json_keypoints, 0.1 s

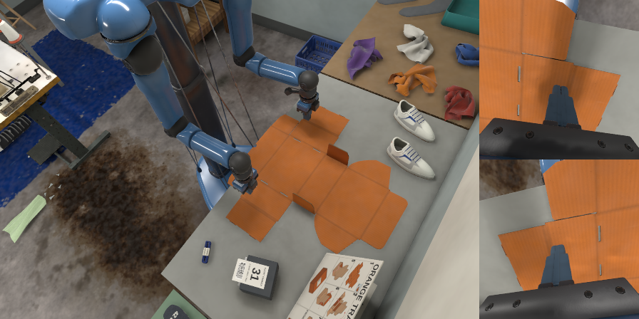R 368 -213 895, 0 0 -100, -1 100 0, 0. L 364 216 895, 1 0 -100, -1 100 0, 0. Base. Camera 805 -537 2030, -42 31 -85, 77 62 -15
{"right": {"points": [367.9, -213.6, 1015.0, 368.0, -223.4, 894.9, 367.8, -203.4, 895.0]}, "left": {"points": [363.8, 215.6, 1015.2, 364.4, 225.6, 895.2, 364.5, 205.6, 895.2]}, "base": [0.0, 0.0, 0.000]}

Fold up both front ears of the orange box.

{"right": {"points": [320.4, -228.0, 1010.7, 320.1, -238.3, 890.7, 319.9, -217.8, 890.7]}, "left": {"points": [316.8, 229.2, 1011.0, 317.0, 242.0, 891.0, 317.2, 217.0, 890.9]}, "base": [-0.2, -0.1, 0.000]}
